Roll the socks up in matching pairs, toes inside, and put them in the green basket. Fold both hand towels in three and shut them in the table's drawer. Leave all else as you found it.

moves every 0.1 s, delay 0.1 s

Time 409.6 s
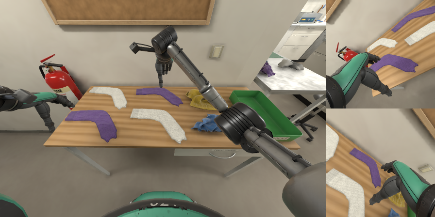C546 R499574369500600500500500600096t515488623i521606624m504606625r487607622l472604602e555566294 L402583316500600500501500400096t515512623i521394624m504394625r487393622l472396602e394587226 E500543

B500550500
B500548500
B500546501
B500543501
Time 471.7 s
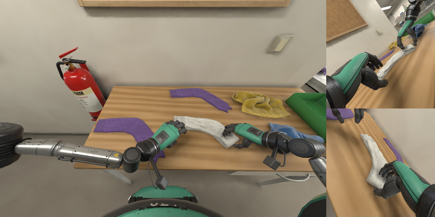C549 R579620302493599512449486585044t514518624i521576625m505576625r487577622l472579609e603582194 L519609303546579541441562447044t515483625i521424625m504424625r487424621l472421609e399565273 E500543

hold
Ri500499500m499500500
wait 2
R500502500t501502500i501498500m500498500r500498500l500498500
R500502501500500500500t501505500i500497500r500494500l500493500
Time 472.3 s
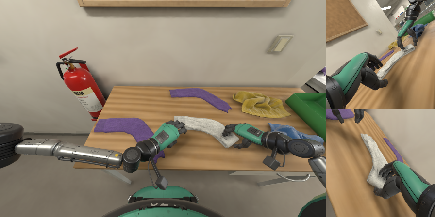C549 R579620302492599512449486585043t514518624i521576625m504576625r487577622l472579609e603582194 L519609303546579541441562447044t515483625i521424625m504424625r487424621l472421609e399565273 E500543

R500501501501500500500t500502500i500498500m500498500r500497500l500499500
R499501501501500501500t500504500i500497500r500495500l500496500
R499502501501500501500t501514497i500492498m500496499r500496500l500496500
R500502501501500501500t502527492i500485497m500492498r500496500l500495500
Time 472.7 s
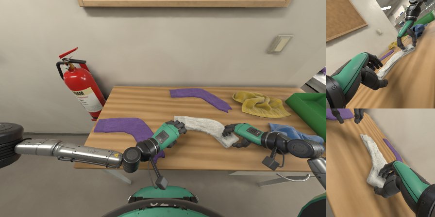C549 R579620302492599514449484585036t515522624i521573625m504573625r487571622l472574610e602583194 L519609303546579541441562447044t515483625i521424625m504424625r487424621l472421609e399565273 E500543

R500501501501500501500t504535486i500480494m500489497r500496500l500496500
R500501501501500501500t503525489i499483495m500490498r500496500l500496500
R500502501502500501500t502513495i499488497m500492499r500495500l500495500
R499502501502500501500t501505499i499491498m500495500r500496500l500495500
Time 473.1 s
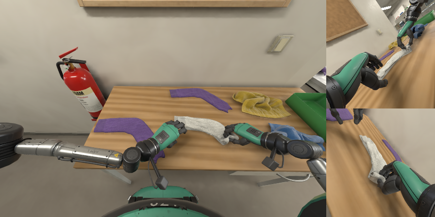C549 R578620303490598516450481584003t516546618i521563623m504565623r487565622l472568610e602583194 L519609303546579541441562447044t515483625i521424625m504424625r487424621l472421609e399565273 E500543

R499501501502500501500t500501501i500492499r500496500l501495500
R500502501502500501500m501496500r500496500l501495500
R500502501503500502500t501504499i500492498m501496499r500496500
R500502501503500502500m500496500r500496500l500497500
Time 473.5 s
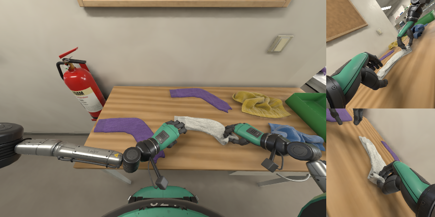C549 R578620304488597520450477583004t516543620i521560624m504562624r487561622l473562610e600584193 L519609303546579541441562447044t515483625i521424625m504424625r487424621l472421609e399565274 E500543

R500502501503500502500t501508497i500492497m500496499
R499501501504500503500t502515494i500488496m500494498
R499502501505500503500t502519491i499485494m500493497
R500502501506500503500t503525486i499481492m500491496r500498499l500499500
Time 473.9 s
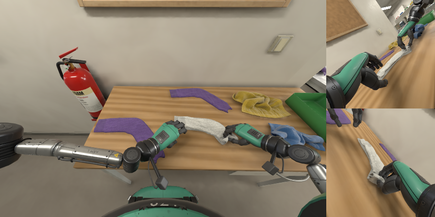C549 R577620304485596525451470582002t516544620i521560625m504561624r487558622l473559610e598584191 L519609303546579541441562447044t515483625i521424625m504424625r487424621l472421609e399565274 E500543

R500502500506500504500t504526486i499480492m501490496
R500502500507500505500t504526485i499479491m501489496l500499500
R500502500508500505500t504527485i498478491r500498500l500499500
R500502500506501503500t504527484i499476490m501488495r500497500l500498500
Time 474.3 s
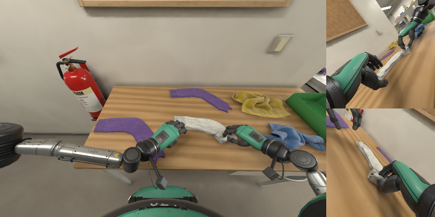C549 R577620305479591535453459578000t516546620i520561625m504560625r487557621l473558610e594586188 L519609303546579541441562447044t515483625i521424625m504424625r487424621l472421609e399565273 E500543

hold
Rt505527484
Rl500499500
R501502501t505528484
Ri504475490m501488495
Rr501498500
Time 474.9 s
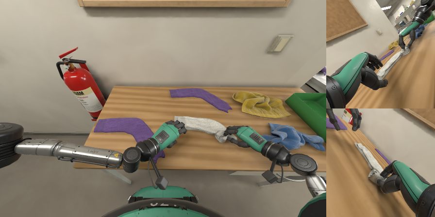C549 R577621305478590538454456577000t515546620i516562625m504559625r487555622l472556610e591587187 L519609303546579541441562447044t515483625i521424625m504424625r487424621l472421609e399565274 E500543

Rt504528483i501474489l500499500
Rt503528483i497474489m500488495r500497500l500498500
Rm500487495
hold
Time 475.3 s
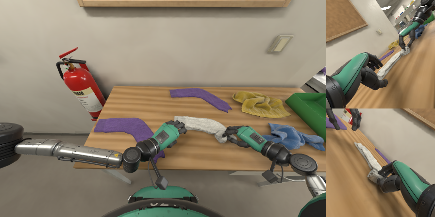C549 R577621305478590539454455577000t518548620i524561626m504558625r487554622l472555610e591587187 L519609303546579541441562447044t515483625i521424625m504424625r487424621l472421609e399565273 E500543

Ri497473488
Rt504528483l500499500
hold
Rm502487494r501498499
hold
R500501500
R499498501497499499500
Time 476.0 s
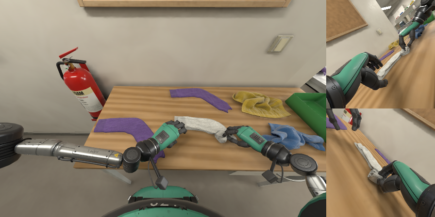C549 R577621305478590539454455577000t517548620i523561626m504558626r488553622l472553610e591587187 L519609303546579541441562447044t515483625i521424625m504424625r487424621l472421609e399565274 E500543

R498493502494499498500
R498489504491500496500
R498486505489500494500
R497486505489499493500
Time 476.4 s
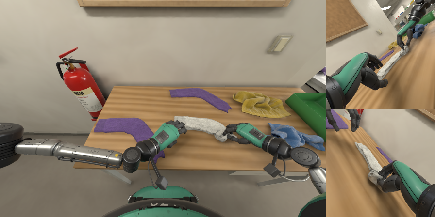C549 R577617306482594529452466581000t517547620i523561626m504558626r488551621l472553610e596585189 L519609303546579541441562447044t515483625i521424625m504424625r487424621l472421609e399565273 E500543

R496487506489498493500
R495488507489498493500
R495489508489497493500t504529482
R495490509489497493500
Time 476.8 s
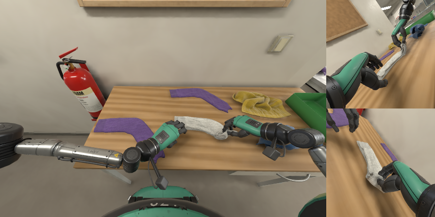C549 R575612308492599513447485583000t517547620i523561626m504557626r488551621l472553610e607582200 L519609303546579541441562447044t515483625i521424625m504424625r487424621l472421609e399565273 E500543

R494492510490497493500
R493494510490497493500
R493495510489497493500i496473488
R493497510490496493500
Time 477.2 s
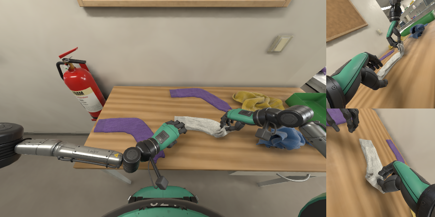C549 R573610311502600496442504582000t517547620i523561626m504557626r488551621l472553610e617576215 L519609303546579541441562447044t515483625i521424625m504424625r487424621l472421609e399565273 E500543

R494499510491495493500
R494500510491495493500l500499500
R493501511491495493500
R492501511491494493500
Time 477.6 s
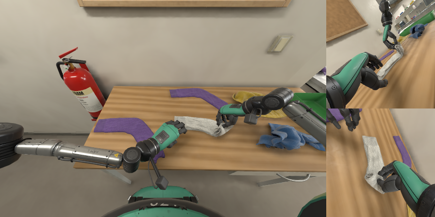C549 R571609315514597482438522576000t517547621i524560626m504557626r488551621l472553610e621570232 L519609303546579541441562447044t515483625i521424625m504424625r487424621l472421609e399565273 E500543

R491501511491494492500
R491501511491494492500
R490501510492494492500r500499500
R490503509492494492500
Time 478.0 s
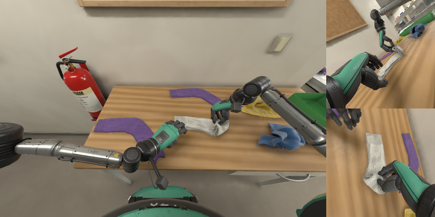C549 R568610319527592471436540565000t517547621i524560626m504557626r488551621l472552610e615573247 L519609303546579541441562447044t515483625i521424625m504424625r487424621l472421609e399565273 E500543

R490506509493494492500
R491507508493494492500
R492507506494494493500
R494506505496495495500
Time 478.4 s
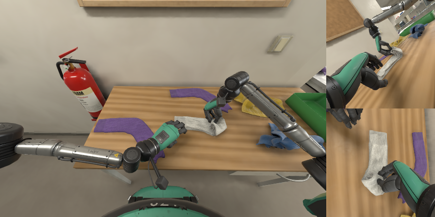C549 R565612322541584464436554554000t517547621i524560626m504557626r488550621l472552610e607576259 L519609303546579541441562447044t515483625i521424625m504424625r487424621l472421609e399565273 E500543

R496505503497497496500
hold
R499501500
R499500500500500500500
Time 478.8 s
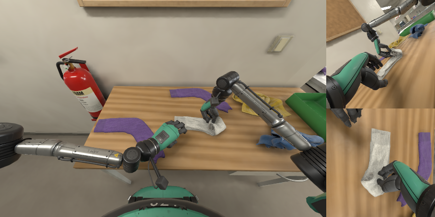C549 R563614324546581463437559550000t517547621i524560626m504557625r488550621l472552610e603576264 L519609303546579541441562447044t515483625i521424625m504424625r487424621l472421609e399565273 E500543

hold
R500499500
hold
R500501500
R498503501499499499500
R497505501498498498500
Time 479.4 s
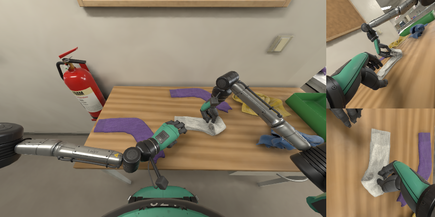C549 R563614324546581463437559550000t517547621i524560626m504557625r488550621l472552610e603577264 L519609303546579541441562447044t515483625i521424625m504424625r487424621l472421609e399565273 E500543

R497505502498498497500
R497505502499498497500
R496505502499498498500
R497504501499499498500
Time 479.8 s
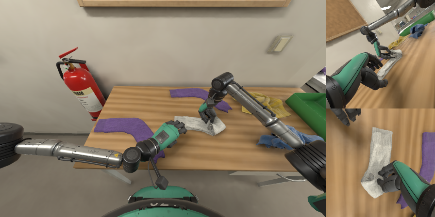C549 R562616325550578462438563547000t517547621i524560626m504557625r488550621l472552610e601577266 L519609303546579541441562447044t515483625i521424625m504424625r487424621l472421609e399565273 E500543

R498503501499499499500
hold
hold
hold
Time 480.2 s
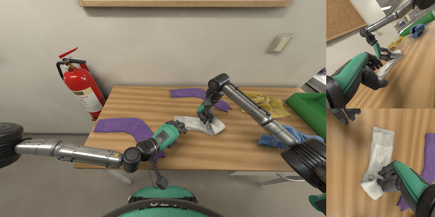C549 R561617325552577462438564545000t517547621i524560626m504557625r488550621l472552610e599577267 L519609303546579541441562447044t515483625i521424625m504424625r487424621l472421609e399565273 E500543

hold
hold
hold
R501500499
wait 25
Rt503528483
Rt501516492i496482493m500493496r500503500l500503500
R499499500t498498501i497493497m500499499r500507500l500505500
R499499500501500501500t498488504i498498499m500502500r500508500l500506500
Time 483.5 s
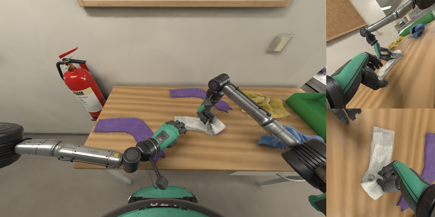C549 R561618325552577462438564545000t517547621i523560626m504557625r488551621l472553610e600577267 L519609303546579541441562447044t515483625i521424625m504424625r487424621l472421609e399565273 E500543

Rt498484504i499501499m500505500r500509500l500507500
R500499500501501501500i499501500m500503500r500504500
R499498501501501501500t500491501i500505500m500505500r500506500l500507500
R499498501501500501500t500499500i500502500m500501500r500502500l500504500
